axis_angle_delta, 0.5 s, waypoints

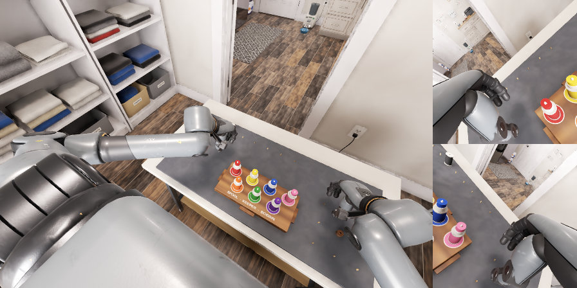R 479 -151 165, 0 0 -100, 95 32 0, 44, tips 17 17 124, 26 77 124, 6 77 125, -13 40 66. L 480 248 173, 0 -1 -100, -99 12 0, 43, tips 17 -17 123, 26 -77 125, 6 -77 124, -13 -40 66. Camera 112 42 724, 50 34 -80, 55 -83 0

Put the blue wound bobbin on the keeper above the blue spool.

right position: 0.0 0.0 0.0; thumb: 0.0 0.0 0.0; index: 0.0 -0.1 0.0; middle: 0.0 0.0 0.0; ring: 0.0 0.0 0.0
left position: 0.0 7.2 -0.5; rotation: 0.13 0.03 0.99 4.8; thumb: 0.0 0.0 0.0; index: 0.0 0.0 0.0; middle: 0.0 0.1 0.0; ring: 0.0 0.0 0.0
